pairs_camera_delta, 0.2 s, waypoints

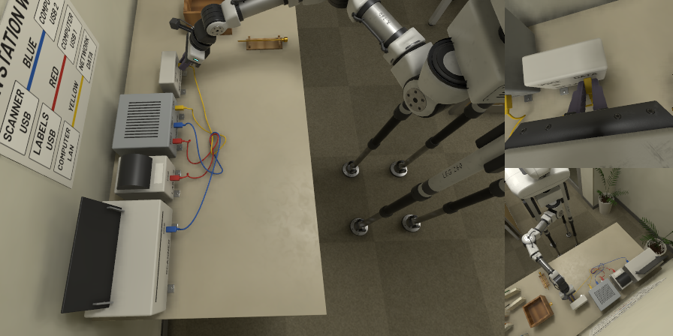R -235 -353 1019, -57 29 77, -3 -94 34, 13. Base. Camera 890, -2 -35 -94

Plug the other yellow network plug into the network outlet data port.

position x=+1 y=+0 z=+0 rotation rx=+0.0 ry=+0.1 rz=-0.1 grip=+18 | base forward=+0 left=+0 turn_left=+0.0
